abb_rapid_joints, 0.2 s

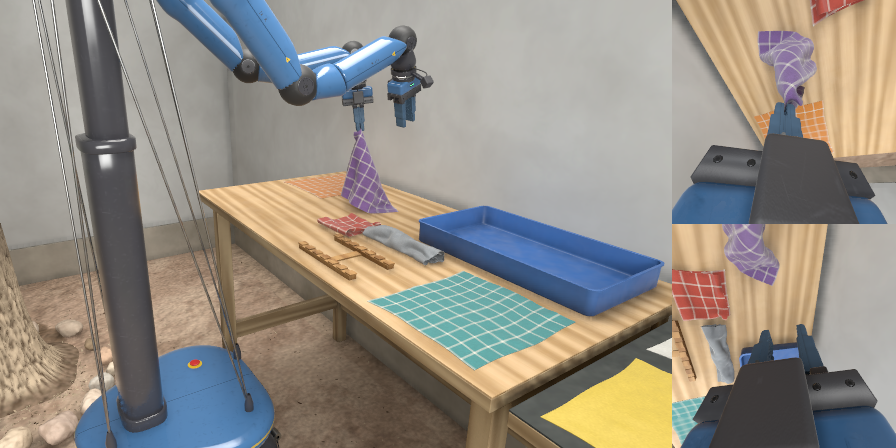R joints 4 29 87 12 -101 -105, 651 -215 305, 27 18 -95, 92 23 31, 35. L joints -23 38 66 0 -97 -96, 629 -20 261, 11 -5 -99, -87 48 -12, 2. Torso joints 843. Base. Camera -301 -1316 478, 52 79 -32, 84 -54 1
T_ROB_R: MoveAbsJ [4.3,29.2,87.2,11.5,-100.7,-105.4], vmax, fine, tool0;
T_ROB_R: g_MoveTo 34.8;
T_ROB_L: MoveAbsJ [-23.1,37.9,65.8,0.3,-96.5,-96.1], vmax, fine, tool0;
T_ROB_L: g_MoveTo 2.5;
Set_torso [843.4];
Set_base [0.0,0.0,0.0];

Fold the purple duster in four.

T_ROB_R: MoveAbsJ [4.3,29.3,87.2,11.5,-100.8,-105.4], vmax, fine, tool0;
T_ROB_L: MoveAbsJ [-23.1,37.9,66.0,0.3,-96.6,-96.1], vmax, fine, tool0;
T_ROB_L: g_MoveTo 0.0;
